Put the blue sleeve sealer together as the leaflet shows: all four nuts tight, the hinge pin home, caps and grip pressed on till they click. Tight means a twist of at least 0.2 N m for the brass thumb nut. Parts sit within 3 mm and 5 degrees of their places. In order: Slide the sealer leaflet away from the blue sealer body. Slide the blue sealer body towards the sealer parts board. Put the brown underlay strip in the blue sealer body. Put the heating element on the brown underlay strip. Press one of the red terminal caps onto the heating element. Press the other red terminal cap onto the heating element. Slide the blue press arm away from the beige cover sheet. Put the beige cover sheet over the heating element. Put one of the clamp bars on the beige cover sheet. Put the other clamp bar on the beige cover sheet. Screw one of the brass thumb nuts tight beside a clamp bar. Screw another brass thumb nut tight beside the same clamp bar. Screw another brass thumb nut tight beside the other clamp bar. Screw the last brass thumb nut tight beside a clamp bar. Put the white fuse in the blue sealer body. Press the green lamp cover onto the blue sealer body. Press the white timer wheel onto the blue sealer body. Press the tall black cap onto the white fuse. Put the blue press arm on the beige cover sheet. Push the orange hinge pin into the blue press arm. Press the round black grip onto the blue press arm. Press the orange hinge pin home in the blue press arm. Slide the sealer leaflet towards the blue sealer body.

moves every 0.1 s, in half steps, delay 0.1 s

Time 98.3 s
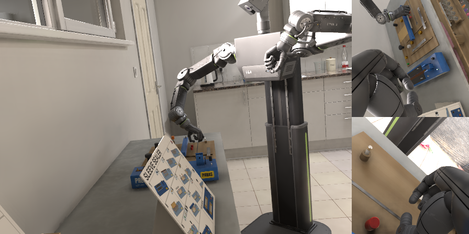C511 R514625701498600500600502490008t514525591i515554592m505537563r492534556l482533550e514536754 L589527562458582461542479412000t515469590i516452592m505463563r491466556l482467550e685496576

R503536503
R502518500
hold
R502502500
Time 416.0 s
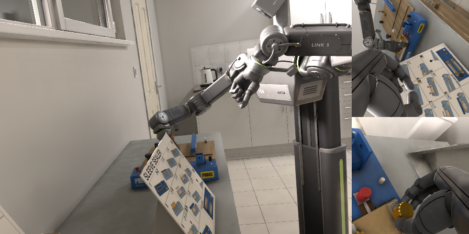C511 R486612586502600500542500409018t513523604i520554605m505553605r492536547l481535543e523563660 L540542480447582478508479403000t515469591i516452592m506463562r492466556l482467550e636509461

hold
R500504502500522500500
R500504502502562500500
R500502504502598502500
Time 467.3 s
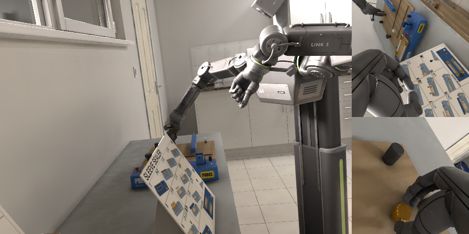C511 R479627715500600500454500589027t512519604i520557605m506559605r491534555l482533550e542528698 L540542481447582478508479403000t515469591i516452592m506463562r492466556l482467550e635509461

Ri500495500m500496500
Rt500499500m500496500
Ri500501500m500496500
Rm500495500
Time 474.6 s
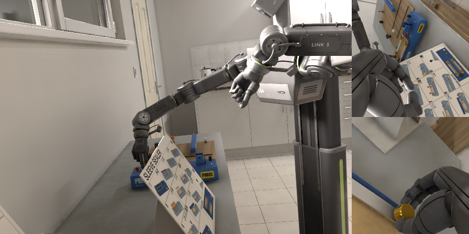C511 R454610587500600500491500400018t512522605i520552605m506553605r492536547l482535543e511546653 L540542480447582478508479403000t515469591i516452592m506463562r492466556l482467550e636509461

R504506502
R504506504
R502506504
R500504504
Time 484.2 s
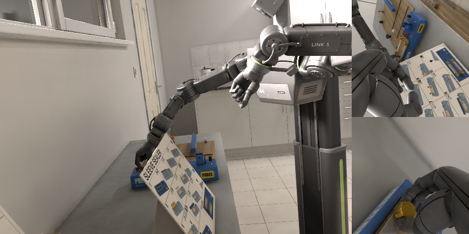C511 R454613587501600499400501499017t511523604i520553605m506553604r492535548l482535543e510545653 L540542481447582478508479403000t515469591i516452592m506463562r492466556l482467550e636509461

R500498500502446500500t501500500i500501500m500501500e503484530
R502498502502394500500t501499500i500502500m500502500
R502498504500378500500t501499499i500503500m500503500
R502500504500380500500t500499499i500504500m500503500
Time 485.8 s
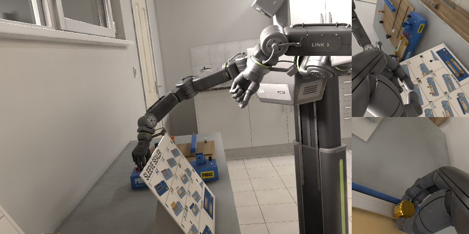C511 R454613587500600502455502411017t512524604i520555606m506554605r492534554l482533549e510539657 L541542481447582478508479403000t515469591i516452592m506463562r492466556l482467550e636509461

R504496498498598500500t504515496r500500498
R502496498498606502500r500500498l501500498
R502496498500616502500
R500496498500626504500m500493498r500500498l500500498
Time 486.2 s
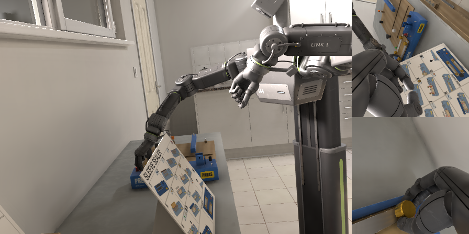C511 R454613587501600500414501450017t511525604i520554606m505553605r492534552l483533547e510538658 L540542481447582478508479403000t515469591i516452592m506463562r492466556l482467550e636509461

R500496498500630502500e487532421
R500496498500586502500t502508498i500496499m500497499r500500499
R500496498502502502500t500501500i500501500m500501500r500500501l500500501
R500496500502426502500t501500500i500502500m500502500
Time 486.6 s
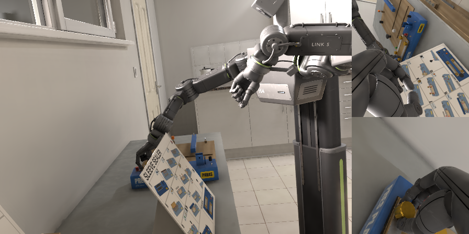C511 R454613587500600499402501517017t510524605i520553605m505553605r492534550l483533545e509544649 L540542481447582478508479403000t515469591i516452592m506463562r492466556l482467550e636509461

R502498502502384500500t502500500i500503500m500502500e509472559
R502498504500378500500t501499499i500503500m500502499
R502498504500384500500t500498499i500503500m500503499
R500498502498394500500t500497499i500503500m500503499e495462511
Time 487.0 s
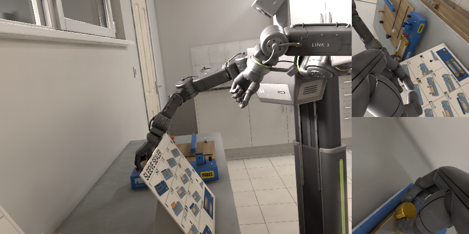C511 R454613587501600501406501465022t511522605i520556605m505556605r492534551l482533546e510540656 L541542481447582478508479403000t515469591i516452592m506463562r492466556l482467550e636509461

R498496502498402500500t500498500m500502500
R496494502498410500500t501499500m500501501r500500502l500500501
R496494502498412500500t502502501i500498500m501500501r500500504l500500504
R500496500498400500500t502505501i500495500m501497501
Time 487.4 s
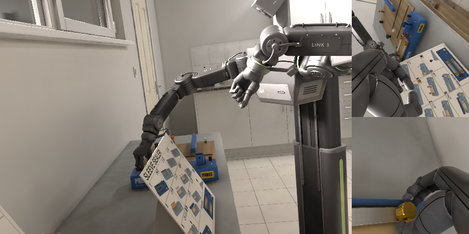C511 R454613587500600501443501418027t511519604i520559605m505558604r492534551l482533546e509535657 L540542480447582478508479403000t515469591i516452592m506463562r492466556l482467550e636509461

R502498500498390500500t501505500m501496500
R506498497496412500500t501506500i500495500m500495500
R506498497496450500500t500500499i500499500m500495500
Rt501507498i500497499m500499499
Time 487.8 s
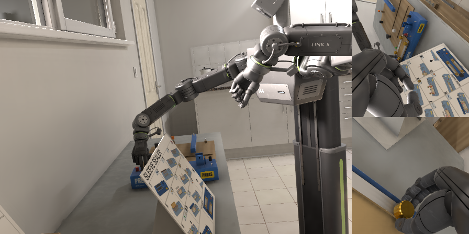C511 R454613587500600501498501400020t512523605i520555606m506555605r492534555l482533550e509543650 L540542481447582478508479403000t515469591i516452592m506463562r492466556l482467550e636509461

R502498502500496500500t501514496i499496498m500497498r500500498l500500498
R502498502t501518495i499493498m500496498
Rr500500497l501500498
R502498500500502500500m499495498l501500498
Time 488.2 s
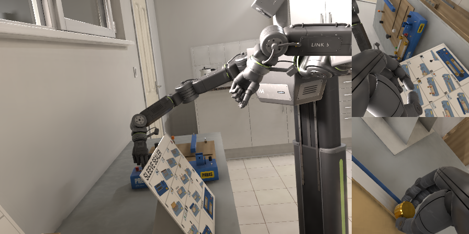C511 R454613587500600500505500400018t512524604i520554605m506553605r492534554l482533549e509544648 L540542481447582478508479403000t515469591i516452592m506463562r492466556l482467550e636509461

R502498500500510500500t502515496r500500498
R502498500500524500500i499493498r500500498l500500498
R502498500502556500500r500500498l500500498
R500498502502586502500
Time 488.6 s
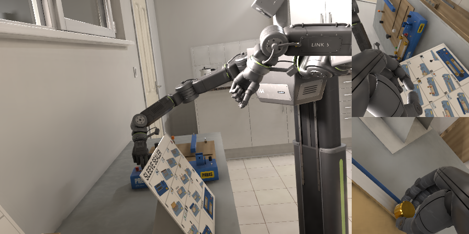C511 R454613587500600500500500400017t512524604i520554605m505553604r492533551l483533547e509544649 L540542481447582478508479403000t515469591i516452592m506463562r492466556l482467550e636509461

R502498502500600502500r500500498l500500498
R502498502498598502500
R504500500496596500500
R504500498496600498500i499492498r499501499l500501499
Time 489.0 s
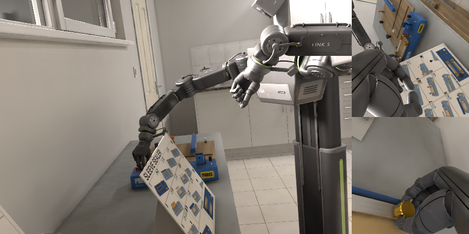C511 R454613587500600502450501414017t512524604i520554605m505553604r492533549l482533544e510538657 L541542480447582478508479403000t515469591i516452592m506463562r492466556l482467550e636509461

R502498498498606500500
R500498500498614502500
R500498500500620504500
R500498500500624502500r500501499l500501499
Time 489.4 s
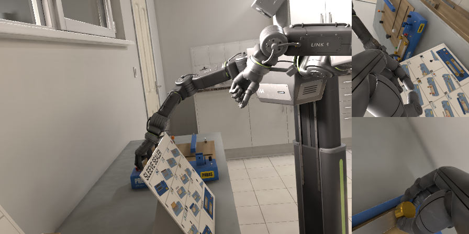C511 R454613587501600500409501458016t511525604i521554605m504553604r491534548l482534544e510538657 L540542481447582478508479403000t515469591i516452592m506463562r492466556l482467550e636509461

R500498500500618502500t504512497i498494498m500496499
R500498500500550502500t502505499i499498500m500499500l500501500e491510461
R500498500502468502500t501500500i500501500m500501500r500499501l500499501
R500498502502404500500t501499500i501502500m500502500
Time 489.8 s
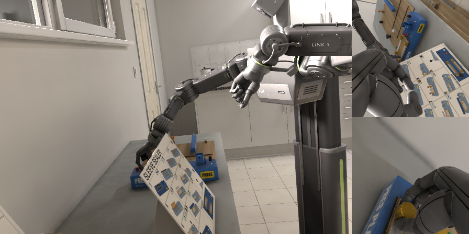C511 R454613587500600499402500520017t510523605i520553605m504553605r492535547l482535543e509544648 L540542480447582478508479403000t515469591i516452592m506463562r492466556l482467550e636509461

R502500504502378498500t501499500i501503500m500502500
R502500504500380498500t500499500i500503500m500502500e507468545
R502500504500388500500t500498500i500504500m500503500
R498498504498398500500e492462503
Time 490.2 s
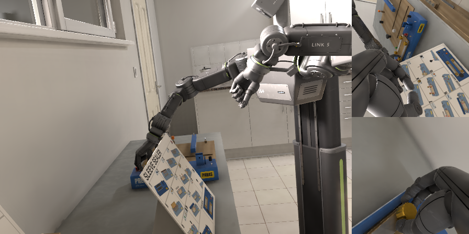C511 R454613586501600501409501459022t511521605i521556605m504556605r492534548l482534544e510539657 L540542481447582478508479403000t515469591i516452592m506463562r492466556l482467550e636509461

R496496504498406500500t500498500m500501500
R494494503498412500500
R496494502498408500500t502507500i499495500m501497501r500500507l501499506
R500496500498394500500m501496501
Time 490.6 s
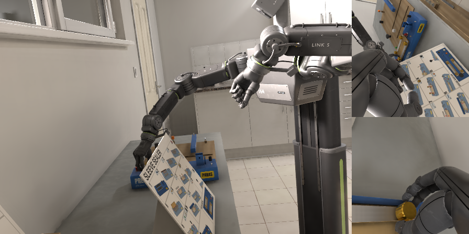C511 R454613587500600502447501415026t511520605i521559605m504558605r492534548l482534544e509536657 L540542480447582478508479403000t515469591i516452592m506463562r492466556l482467550e636509461

R504498500496412500500i499494500m501496500
R504498500496484500500t501503499i500498499m500499499
R502500500500556500500t500508498i500496499m500498499
R502498502500592500500t501515495i499495498m500496498r500500498l500500498
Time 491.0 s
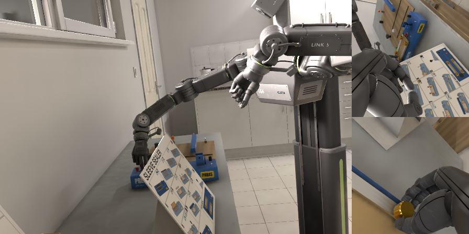C511 R454613587500600500490500400019t513523605i520555606m505554605r492534555l482533550e509543652 L540542480447582478508479403000t515469591i516452592m506463562r492466556l482467550e636509461

R504498502498594500500t502517495i499493498m500494498
R506498499496590500500r500500497l501500498e500470516
R504498498498590500500i499491498m499494498l501500498
R504498498498594500500r500500498
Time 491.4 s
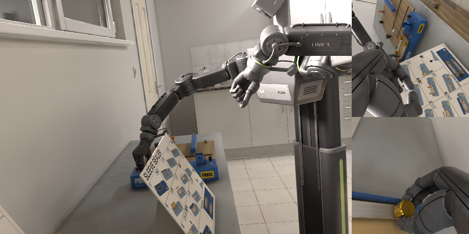C511 R454613587500600501440501420017t511525604i520555605m505554605r492534553l482533548e509536658 L541542481447582478508479403000t515469591i516452592m506463562r492466556l482467550e636509461

R502496498498604502500t505515496r500500498l500500498
R502496498498616502500i498493498r500500498l500500498
R500496498500626502500e489532439
R500496498500630502500r500500498
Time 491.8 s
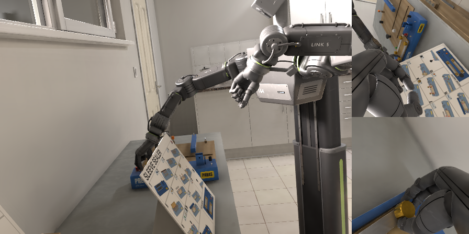C511 R454613587501600500406501467016t510525604i520554605m505553605r492534551l482533546e510539657 L540542481447582478508479403000t515469591i516452592m506463562r492466556l482467550e636509461

R500496498502578502500t502508498i500497499m500498499r500500499
R500498498502494502500t500501500i501500500m500501500r500500501l500500501
R500498500502420500500t501500500i501501500m500501500e507484543
R500498502502382500500t502499500i500503500m500502500
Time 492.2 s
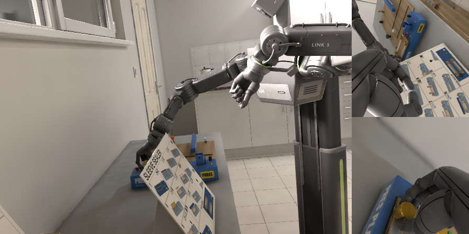C511 R454613587500600500401500515018t508523605i520554605m504554605r492533550l482533545e509543649 L540542480447582478508479403000t515469591i516452592m506463562r492466556l482467550e636509461

R502498504500378500500t501499499i500504500m500503500e506466548
R502500504500386500500t500498499i500504500m500504500
R500498504498398500500t500497499i500503500e493460507
R498496502498406500500i500502500m500501500
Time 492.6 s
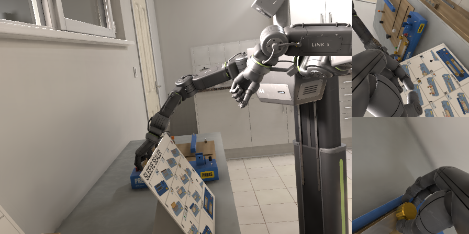C511 R454613587501600501414501448024t510521604i520557605m504557605r492534551l482533546e510538657 L540542481447582478508479403000t515469591i516452592m506463562r492466556l482467550e636509461

R496494504498414500500t500498500
R496496502498414500500t502501500i500498500m501500500r500500505l500500504
R500498502498404500500t502505500i500495500m501496500
R502498500498390500500
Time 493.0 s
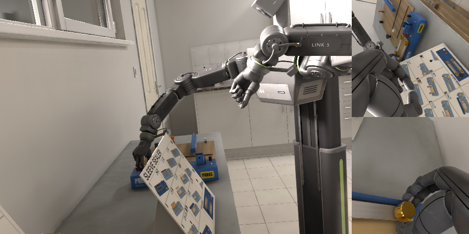C511 R454613587500600502453502412027t511519604i520559605m505558605r492533552l482533547e509536657 L540542480447582478508479403000t515469591i516452592m506463562r492466556l482467550e636509461

R504496500496410500500i500495500m500496500
R506496497496446500500t501503501i499500500m500496501
Rt501503499i499498499m500499499r500500499
R504498500500496500500t501510497i499496498m500497498r500500498l500500498
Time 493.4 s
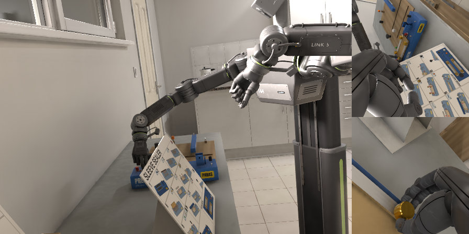C511 R454612587500600500504500400020t512522604i520555606m505554605r492533556l482533550e509544648 L540542480447582478508479403000t515469591i516452592m506463562r492466556l482467550e636509461

Rt501513496i499494498m500497497r500500497l501500498
R502498500t501510497i500495499m500497499
Rt502512497m500496499r500500498l501500498
R502498500500510500500t502513497i499494499r500500498
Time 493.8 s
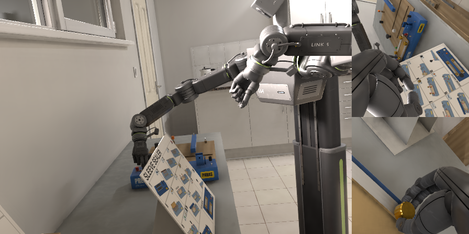C511 R454613587500600500505500400018t512523604i520554605m505553604r492533553l483533548e509544648 L540542481447582478508479403000t515469591i516452592m506463562r492466556l482467550e636509461

R502498500500522500500r500500498l500500498
R502498502502552500500r500500498l500500498
R500498502502584502500t502514496r500500498
R500498502500600502500r500500498l500500498
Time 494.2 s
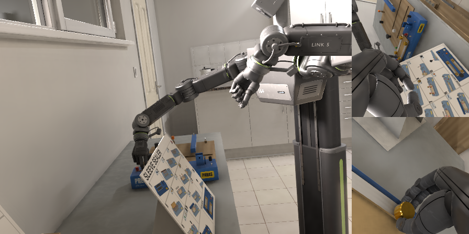C511 R454612587500600501487501401017t512523604i520553605m505553604r492533551l482533546e509543651 L540542481447582478508479403000t515469591i516452592m506463562r492466556l482467550e636509461

R502500502498598502500
R504500502496592500500
R504500500498594498500r500501499l500501499
R502498500498600500500
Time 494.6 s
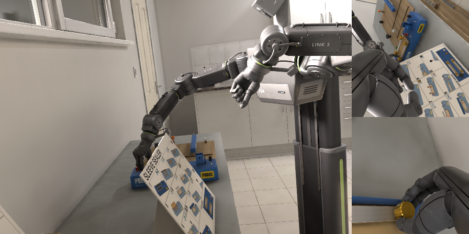C511 R454613587500600501435501424017t511524604i520554605m505553605r492533549l482533544e509535657 L541542480447582478508479403000t515469591i516452592m506463562r492466556l482467550e636509461

R500498500498610502500
R500498500498618502500
R500498500500622502500t505512497r499501499l500501499
R500498500500624502500
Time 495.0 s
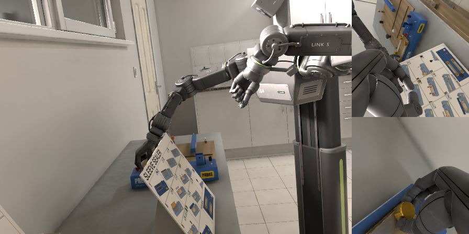C511 R454612587501600499402501479017t510524604i520554605m505553605r492534548l482534543e510539656 L540542481447582478508479403000t515469591i516452592m506463562r492466556l482467550e636509461

R500498500502572502500t502506499i500497499m500498499
R500498500502492502500t500501500i500501500m500501500r501499501l500499501e498496500
R500498502502418500500t500500499i500502500
R502500504502382498500t501499499i500503500m500502500
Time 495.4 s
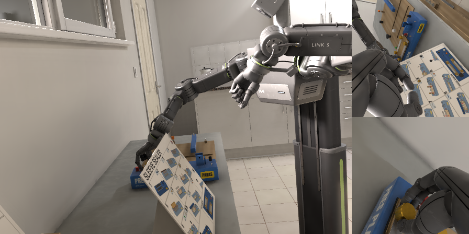C511 R454612587499600500400499509019t510522604i520554605m505554605r492534548l482534543e509543649 L540542480447582478508479403000t515469591i516452592m506463562r492466556l482467550e636509461

R502500504500378498500t500499499i500503500m500502500e508470547
R502500504500388500500i500503500m500502500
R500498504498398500500m500502500e493460505
R498496504498406500500
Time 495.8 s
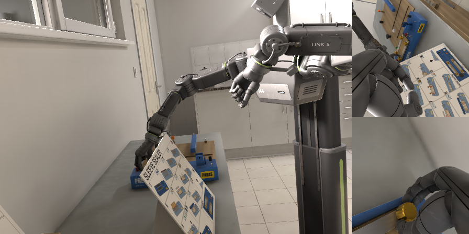C511 R454613586501600501418501442024t510521603i520557605m505557605r493534549l482534544e510537657 L540542481447582478508479403000t515469591i516452592m506463562r492466556l482467550e636509461

R496494502498412500500i500501500r500500501l500500501
R496496500498416502500t502500501i500499500m500500501r499500507l501499506
R500496500498404500500t502503501i500495500m500496500
R502498500498394498500
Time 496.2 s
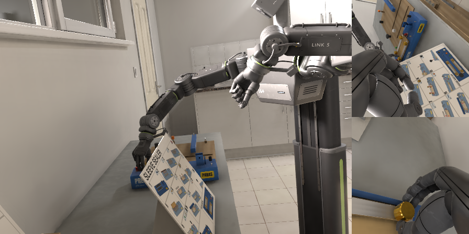C511 R454613587500600501459501409025t511520604i520558605m505558605r492533552l482533547e509536656 L540542480447582478508479403000t515469591i516452592m506463562r492466556l482467550e636509461

R504498500496444498500t501504500i500495500m500495500l500500502
R504500500498524500500t501505500i500500499m500496500
R502498502500582502500t501505499i500498500m500499500
R504496504500596502500t502511497i500496499m500498498r500500498l500500498
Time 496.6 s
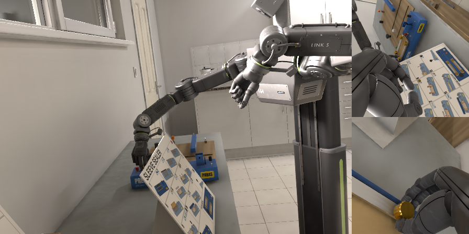C511 R453613587500600501478501402019t512522605i520555605m505553605r492534556l482533550e509542652 L540542480447582478508479403000t515469591i516452592m506463562r492466556l482467550e636509461

R506496501498590502500t503515495i499492498m500494497
R506498499498588500500r500500497l501500498e499476510
R504498498498592500500i498490497m499492497l501500498
R504496498498598502500r500500498
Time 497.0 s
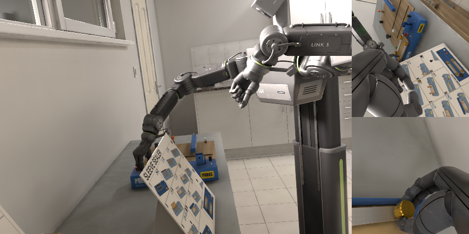C511 R454613587501600501430502428016t510525604i520554605m506553605r492534553l483533548e509535657 L540542481447582478508479403000t515469591i516452592m506463562r492466556l482467550e636509461

R502496498498610504500r500500498l500500498
R502496498498620504500t505514496r500500498l500500498
R502496498500628504500e488532431
R502496498500612502500t504510498i499494499m500496499r500500499
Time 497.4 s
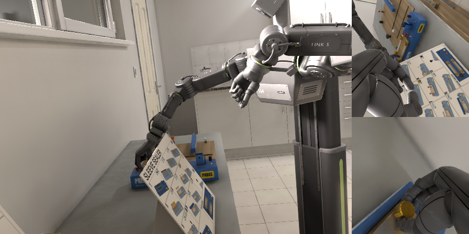C511 R454613587501600500401501486016t511524604i520554605m504552605r492534551l482533546e510540655 L540542481447582478508479403000t515469591i516452592m506463562r492466556l482467550e636509461

R502496498502536502500t501503500i500498500m500499500r500500501l500500501
R500496498502454502500t500500499i500501500m500501500e503488522
R500496498500394502500t500499500i500502500m500502500
R502498502500378500500i500503500m500502500
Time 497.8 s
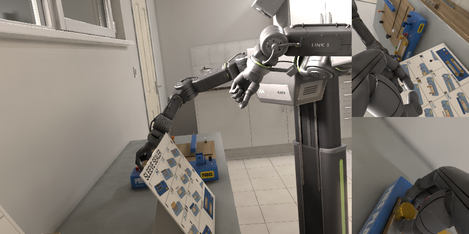C511 R454613587501600500400501500019t510522604i520554606m504553605r492533551l482533546e509542650 L540542480447582478508479403000t515469591i516452592m506463562r492466556l482467550e636509461

R502498502498382500500t500499500i500503500m500503500e504468538
R502498502498392500500
R500496502498402500500
R498496502498410502500
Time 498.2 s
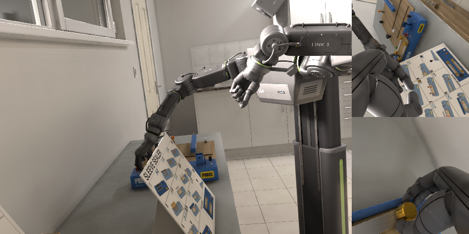C511 R454613587501600501423502436023t510521604i520557606m504556605r492534552l482533546e509536657 L540542481447582478508479403000t515469591i516452592m506463562r492466556l482467550e636509461

R496496500498416502500m500501500
R498496500498414502500t502504500i500495499m501497500r500500504l500500504
R500496500498398500500t502505500i500494499m501496500
R504496500496396500500t502500500i500495500l500500503
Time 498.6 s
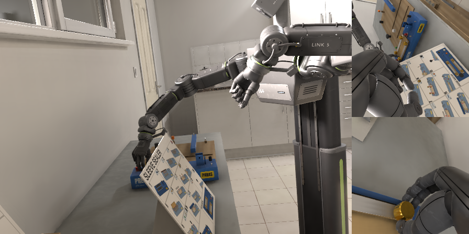C511 R454613587500600502464501407022t511521604i520556605m505555605r492533554l482532548e509537656 L540542480447582478508479403000t515469591i516452592m506463562r492466556l482467550e636509461

R506498497496424498500t501501500i500499500m501500500
Rt501507498i499497499m500499499r500500499l500500499
R504498502500488500500t501514496i499495498m500496498r500500497l501500498
Rt501512497
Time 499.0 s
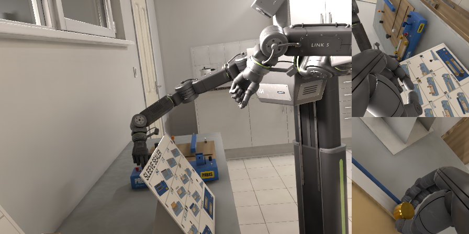C511 R454613587500600500505500400019t512522604i520554605m505553605r492534555l482533550e509544648 L540542480447582478508479403000t515469591i516452592m506463562r492466556l482467550e636509461

Rt501510498i500496499m500497499l501500498
Rt501508498r500500498l501500498
R502498500500504502500r500500498
R502498500500514502500t501509498r500500498l500500498
R502498502500534500500
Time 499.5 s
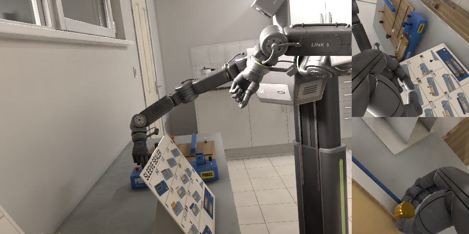C511 R454613587500600500505500400018t512523604i520554605m506553605r492533552l483533547e509544648 L540542480447582478508479403000t515469591i516452592m506463562r492466556l482467550e636509461

R502498502502564500500r500500498l500500498
R500498502502590500500
R502498502500598502500e498446538
R504498502496594500500t503511497i499495498m499496498r500501498l500501499
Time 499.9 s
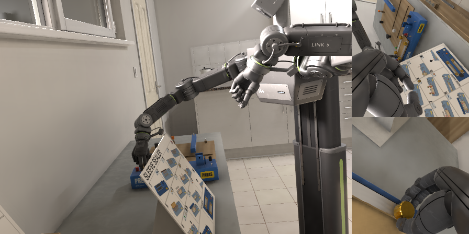C511 R454613587500600502473502404017t511524604i520554605m506553605r492533550l483533545e510541654 L540542480447582478508479403000t515469591i516452592m506463562r492466556l482467550e636509461

R504498500496590500500t503513496i499494498m499495498
R504498500496594498500i499493498
R502498500498602500500t503514496i499492498m500494498r499501499l500501499
R502496500498612502500
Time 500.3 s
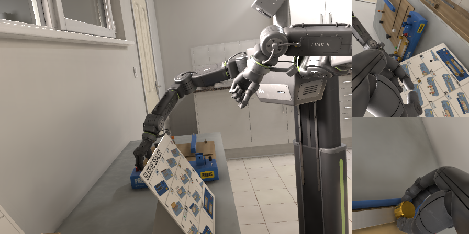C511 R454613587501600501426501432017t511524604i520554605m505553604r492534548l482534544e509534657 L540542480447582478508479403000t515469591i516452592m506463562r492466556l482467550e636509461

R500496500500620504500t504513497i498492498
R500496500500624502500
R500498500500616502500t504511497i499494498m500495498r500501500l500501500e487528425
R502498500502548502500t501505499i500498500m500499500l500501500
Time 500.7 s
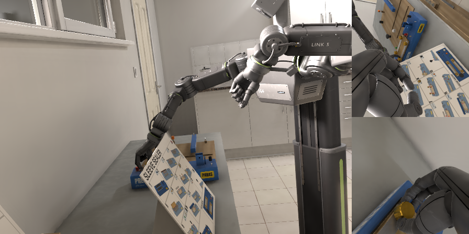C511 R454613587500600500400500494017t511523604i520553605m505552604r491535547l482534543e509540652 L540542481447582478508479403000t515469591i516452592m506463562r492466556l482467550e636509461

R502498498502468502500t500501499i501501500m500501500r500499500l500499500
R500498500502404500500t501500500i500502500m500502500r500499500l500499500
R500498502500378498500t501499500i500503500m500502500e511470559
R502498504500382498500t500499500i500503500m500502500
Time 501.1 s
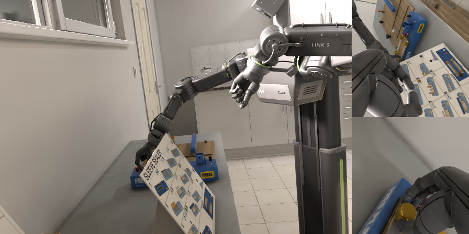C511 R454613587500600500400500495020t511522604i520554605m505554605r492534548l482534543e509540652 L540542480447582478508479403000t515469591i516452592m506463562r492466556l482467550e636509461

R502498504500392500500m500502500
R500498504498404500500e492464501
R498496502498412500500
R496496502498418500500i500501500
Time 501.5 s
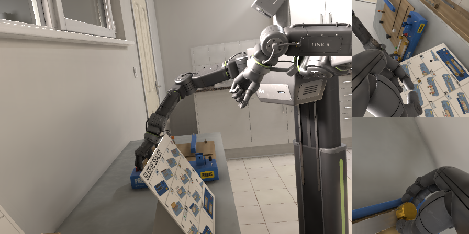C511 R455613587501600501425501433023t511521604i520557605m505557605r492534548l481534543e509535657 L540542480447582478508479403000t515469591i516452592m506463562r492466556l482467550e636509461

R498496500498418500500t502502500i500498500m500499500r500499508l501499507e507552487
R500498500498404500500t502505500i500495500m500496500
R502498502498396500500t502500500r500500507
R502498502498452500500i499495500m500496500l500500502
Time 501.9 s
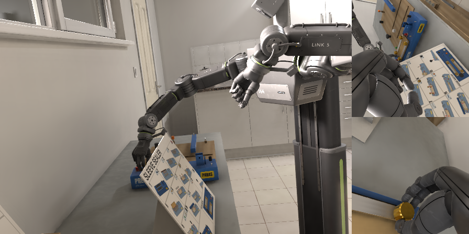C511 R454613587500600502467502406022t512521604i520556605m505556605r492533553l482533548e509539655 L540542480447582478508479403000t515469591i516452592m506463562r492466556l482467550e636509461

R502500500498530500500t500503500i499498500m501500500
R502498502500584500500t501510498i499497499m500498499r500500498l500500499
R504496504498596502500t501516496i499495498m500496498l500500498
R506496501498590500500t502516496i499493498r500500497l501500498
